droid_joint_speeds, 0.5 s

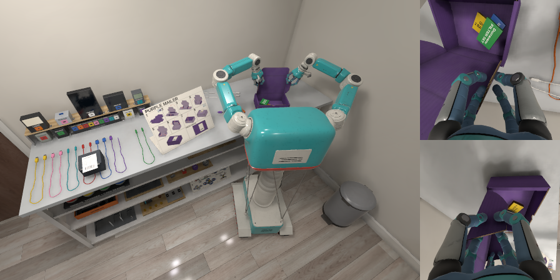R joints 99 63 -67 92 -74 79 103, 547 -184 188, 23 34 -91, -64 76 12, 19, tips 0 -16 123, 18 0 123, 0 17 123, -16 0 124. L joints 109 44 -76 81 108 -73 20, 552 45 186, 20 -35 -92, -72 58 -38, 23, tips 0 18 123, 17 0 123, 0 -18 123, -16 0 124. Torso joints 296. Base. Camera -757 461 973, 68 -2 -73, -4 -100 0

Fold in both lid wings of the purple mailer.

[0.02, -0.01, -0.01, 0.07, -0.02, -0.01, 0.14, 0.97, 0.000, 0.009, -0.001, 0.001, 0.000, -0.001, 0.000, -0.012, 0.000, 0.017, 0.000, -0.001, 0.02, -0.03, -0.01, 0.04, -0.01, 0.01, 0.08, 0.92, 0.000, -0.002, 0.001, -0.015, 0.000, 0.000, 0.000, 0.015, 0.000, 0.012, 0.000, 0.001, 0.000, 0.000, 0.000, 0.000]
